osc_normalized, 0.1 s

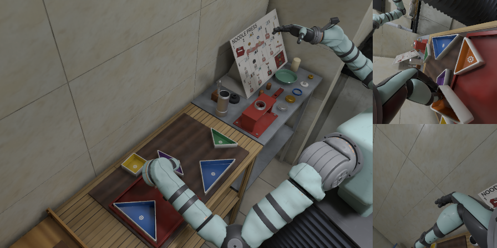R 492 -51 432, -20 98 6, 98 20 0, 81, tips 13 -10 103, 18 89 104, 3 90 105. L 424 499 94, 47 12 -88, -18 98 4, 0, tips 12 -34 104, 17 -45 106, 3 -45 105. Base. Camera -125 819 1015, 55 -40 -73, -55 -83 4

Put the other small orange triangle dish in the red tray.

[0.000, 0.002, 0.000, 0.000, 0.000, 0.000, -1.00, 0.000, 0.000, 0.000, 0.000, 0.000, 0.000, 0.000, 0.000, 0.000, -0.020, 0.046, 0.001, -0.004, -0.001, -0.120, 1.00, 0.000, 0.000, 0.000, 0.000, 0.000, 0.000, 0.000, 0.000, 0.000, 0.000, 0.000, 0.000]
